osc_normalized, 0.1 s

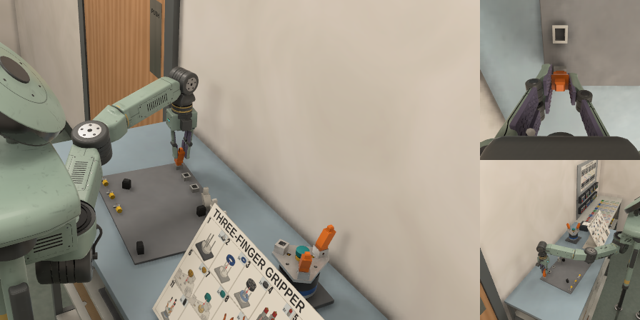R 729 444 76, 0 0 -100, -99 10 0, 21. Base. Camera -15 -936 1014, 49 70 -52, 84 -53 9

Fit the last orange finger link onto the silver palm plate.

[0.001, 0.000, 0.017, 0.000, 0.000, 0.000, 0.83, 0.000, 0.000, 0.000]
